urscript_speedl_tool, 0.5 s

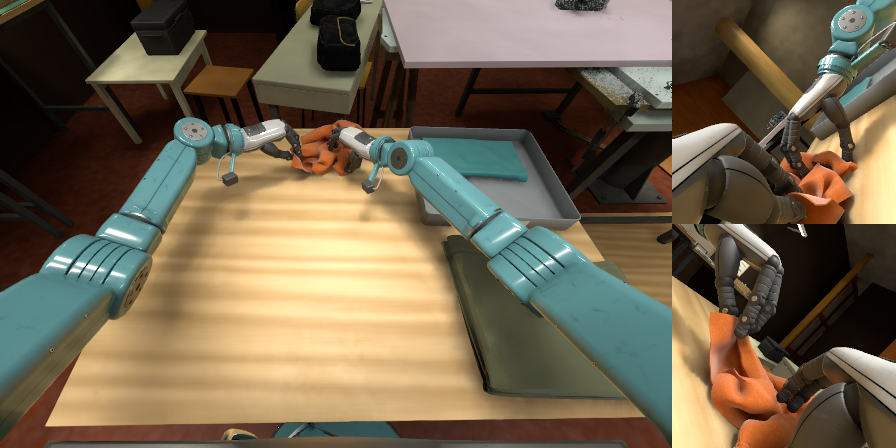R 11 465 535, -32 87 38, -56 -50 66, 54, tips 15 13 125, 21 81 125, 4 82 125. L -99 433 512, 47 83 29, -70 55 -45, 0, tips 15 -38 126, 21 -53 126, 5 -50 127. Base. Head 0 55. Camera 1218, 0 82 57, 100 0 0

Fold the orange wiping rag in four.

speedl(in_tool([0.000, 0.000, 0.000, 0.00, 0.00, 0.00]), a=5) # right
rq_move(106) # right
set_thumb([0.000, 0.000, 0.000]) # right
set_index([0.000, 0.000, 0.000]) # right
set_middle([0.000, 0.000, 0.000]) # right
speedl(in_tool([-0.028, 0.058, -0.030, 0.02, 0.00, -0.02]), a=5) # left
rq_move(255) # left
set_thumb([0.000, 0.000, 0.000]) # left
set_index([0.000, 0.000, 0.000]) # left
set_middle([0.000, 0.000, 0.000]) # left
set_base([0.000, 0.000, 0.000])
set_head([0.00, 0.00])
